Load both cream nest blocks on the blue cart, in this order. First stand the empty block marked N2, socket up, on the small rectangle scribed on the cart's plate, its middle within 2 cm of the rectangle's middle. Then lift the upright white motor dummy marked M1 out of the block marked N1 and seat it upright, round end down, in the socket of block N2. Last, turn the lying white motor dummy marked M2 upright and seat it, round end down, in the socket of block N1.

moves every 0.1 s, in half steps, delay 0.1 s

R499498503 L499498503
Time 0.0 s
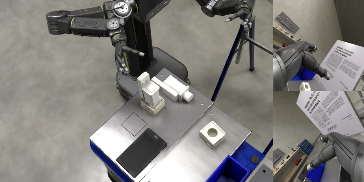C557 R474753446579509439440494420081t513490603i518589604m503590605r489590602l476588586e384762515 L583776510426490433435538566081t513510603i518411604m503411605r489410602l476412586e571840603

R499492503 L499494503
R499480503e501482497 L499480503e500482500
R500462504e501464497 L500464504e500464500
R500446504e501450497 L500446504e502448499
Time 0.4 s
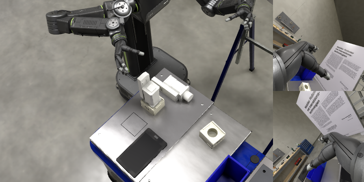C557 R474750445579509439440495420081t513490603i518589604m503590605r489590602l476588586e384759515 L583773510426490433435538566081t513510603i518411604m503411605r489410602l476412586e572838603

R500434504e501446497 L500436504e505442497
R499438503e501446497 L499438503e503444498
R499442503e502446499 L499442503e502446499
R499446503e500448500 L499446503e500448500
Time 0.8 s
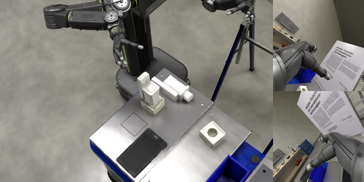C557 R474740445579509439440495420081t513490603i518589604m503590605r489590602l476588586e384750515 L583763510426490433435538566081t513510603i518411604m503411605r489410602l476412586e572828602

R500450504e500450500 L499450503e498450501
R500460504e499452498 L499462503e492456502
hold
hold
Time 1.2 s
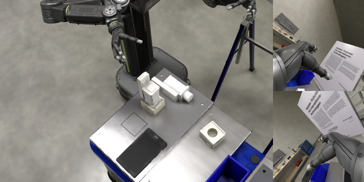C557 R474733446579509439440494420081t513490603i518589604m503590605r489590602l476588586e384742515 L583756510426490433435538566081t513510603i518411604m503411605r489410602l476412586e571820603

hold
hold
hold
Rr500497501
Ri501500500m501500500r500480499l501490505
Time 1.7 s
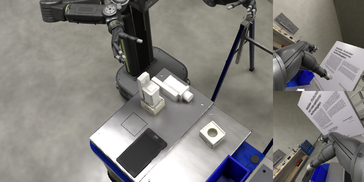C557 R474733445579509439440495420081t513490603i518589604m503590605r489590602l476588586e384742515 L583757510426490433435538566081t513510603i518411604m503411605r489410602l476412586e571820603

Ri502500500r501451484l504464503 L500498504
Rm502500500r502449462l506446484
Rr502465457l505456462
Rr501488471l502480462
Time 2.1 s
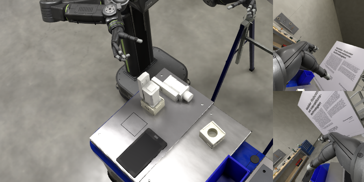C557 R474733446579509439440495420081t513490603i519589604m504590605r490545588l480553590e384742515 L583756510426490433435538566081t513510603i518411604m503411605r489410602l476412586e571820603

Rr501498489l500498477
Rl500500495
Rr500501496l500500497
R501504502503498498500
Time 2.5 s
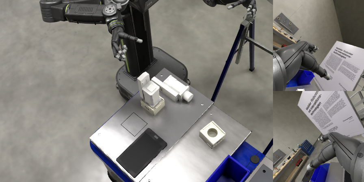C557 R474733446579509439440495420081t513489603i520589604m505590605r492533559l482533552e384742515 L583756510426490433435538566081t513510603i518411604m503411605r489410602l476412586e571820603

R507516496512496493500
R512534488526492485500
R522552482539490475500
R533570481552486467500e511528463
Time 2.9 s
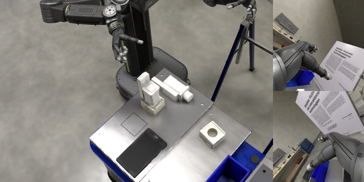C557 R475736444581510443442505419081t513489603i520589604m505590605r491534556l482533550e385743513 L583756510426490433435538566081t513510603i518411604m503411605r489410602l476412586e571820603

R544586481567484456500e516532456
R558600484581480448500e519540449
R572606492594480439500e526542442
R584608501606482432500e535542437
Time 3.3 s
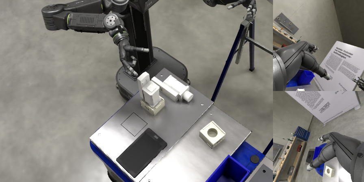C557 R483752441589508455458551425081t513489603i520589604m505590605r491534556l482533550e388749505 L583756510426490433435538566081t513510603i518411604m503411605r489410602l476412586e571820603

R597606510617486426500e542544433
R608600517628492422500e549548429
R615590522636500419500e559546428
R622580521646508420500e568546427
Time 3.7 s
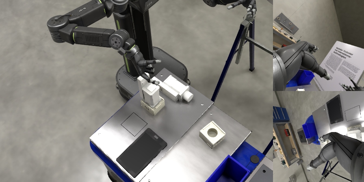C557 R500769442593495463497598479081t513489603i520589604m505590605r491534556l482533550e395757493 L583756510427490433435538566081t513510603i518411604m503411605r489410602l476412586e571820603

R622574514653518425500e578548428
R621570505659526431500e586546430 Le499500498
R619572492660536440500e593542433
R615578478659546450500e599532439
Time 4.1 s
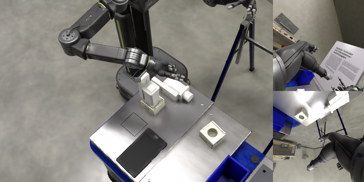C557 R521783443585496447540570559081t513489603i520589604m505590605r491534556l482533550e409765481 L583756510427490433435538566081t513510603i518411604m503411605r489410602l476412586e571820603

R607592469656556461500e605524445
R599606462651564473500e609518452
R586620461644572484500
R573630462634576495500
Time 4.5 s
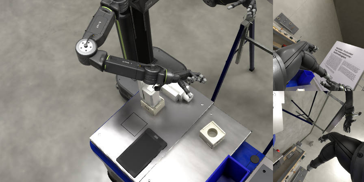C557 R539800437567536435572491569081t513489603i520589604m505590605r491534556l482533550e428769473 L583756510427490433435538566081t513510603i518411604m503411605r489410602l476412586e571821603

R556634465625580503500
R540632469612584508500e610498481
R524622474597584515500e607494488
R510612482585584517500e601494494
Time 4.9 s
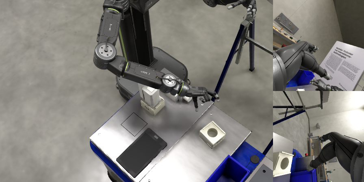C557 R547821431543576450590461518081t513489603i520589604m505590605r491534556l482533550e442769469 L583756510427490433435538566081t513510603i518411604m503411605r489410602l476412586e571821603

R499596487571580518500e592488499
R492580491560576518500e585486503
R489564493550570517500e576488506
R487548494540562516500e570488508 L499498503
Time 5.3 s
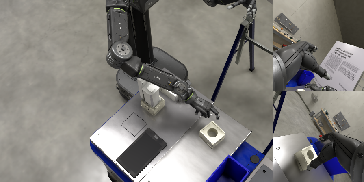C557 R547842429514597480586478454081t513489603i520589604m505590605r491534556l482533550e460767469 L583756510427490433435538566081t513510603i518411604m503411605r489410602l476412586e571820603

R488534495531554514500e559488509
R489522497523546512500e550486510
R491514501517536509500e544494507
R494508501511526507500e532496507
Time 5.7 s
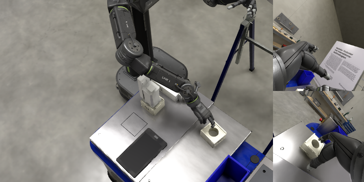C557 R545848428502600496568496427081t513489603i520589604m505590605r491534556l482533550e468765470 L583756510426490433435538566081t513510603i518411604m503411605r489410602l476412586e571820603

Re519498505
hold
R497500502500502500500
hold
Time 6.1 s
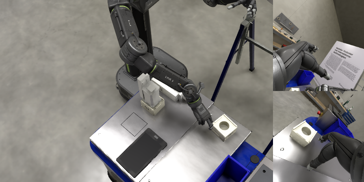C557 R544849428500600500561500421081t513489603i520589604m505590605r491534556l482533550e470765471 L583756510426490433435538566081t513510603i518411604m503411605r489410602l476412586e571820603

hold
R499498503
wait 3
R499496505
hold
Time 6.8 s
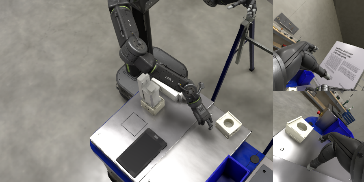C557 R544849428500600500561500421081t513489603i520589604m505590605r491534556l482533550e470765471 L583756510426490433435538566081t513510603i518411604m503411605r489410602l476412586e571820603

hold
hold
R512498512499500498500t500501500i500497501m500499500
R528498520496500498500t500506501i500491501m500493500e512520505
R551498535495500496500t500511501i500486501m500488500e518534508
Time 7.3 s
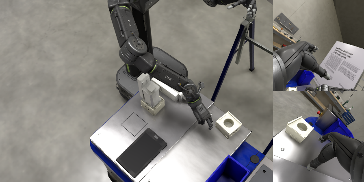C557 R545849429501600500561499421081t513490603i520588605m505589605r491534556l482533550e471765471 L583756510426490433435538566081t513510603i518411604m503411605r489410602l476412586e571820603

R565498543492500495500t500515501i500488500m500488500
R572498548491500493500t500513500i500491500m500488500
R572498548490500492500t500505500i500496500m500495500
R559498541491500493500t500504500i500497500m500495500
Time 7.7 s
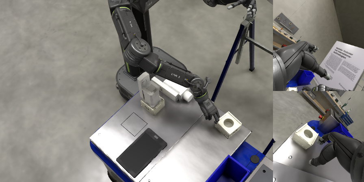C557 R556849436503600496561494421056t513505604i520573605m505575605r491534556l482533550e477770473 L583756510426490433435538566081t513510603i518411604m503411605r489410602l476412586e571820603

R544498532494500494500t500505500m500499500
R526498520t500512500i500496500m500496500r500500498l501500499
Rt500502500i500499500m500499500r500500499l501500500
Rt500498500m500499500
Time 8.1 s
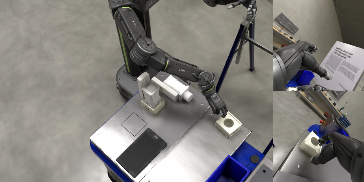C557 R563849440506600492561490421049t513510605i520571605m505572605r491534556l482533550e480772475 L583756511426490433435538566081t513510603i518411604m503411605r489410602l476412586e571820603

Rr500500501l500500501
hold
hold
R508506493t500499500
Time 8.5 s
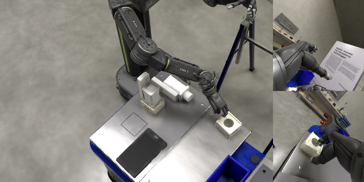C557 R564849441506600492561490421049t513509605i520570605m505571605r492534556l482533550e481772475 L583756510426490433435538566081t513510603i518411604m503411605r489410602l476412586e571820603

R517514481
R523522472
R524528470
R518538475497500499500
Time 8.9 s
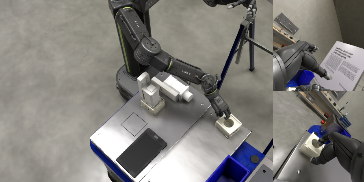C557 R568852437506600493561491421050t513508605i520570605m505571605r492534556l482533550e486776478 L583756510426490433435538566081t513510603i518411604m503411605r489410602l476412586e571820603

R511546484
R505548492
R502542499t500503500i500497500m500497500
R500530500t500505500i500495500m500495500
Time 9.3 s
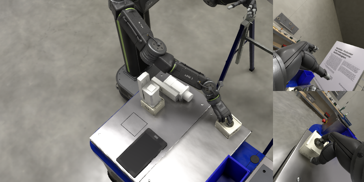C557 R569860434506599492561490421049t513508605i520570605m505571605r492534556l482533550e491783482 L583756510426490433435538566081t513510603i518411604m503411605r489410602l476412586e571820603

R499516503m500495500
Rt500505500i500495500m500495500
Rt500501500i500499500m500499500
Rt501511498i500494499m500495498r500500499l500500499
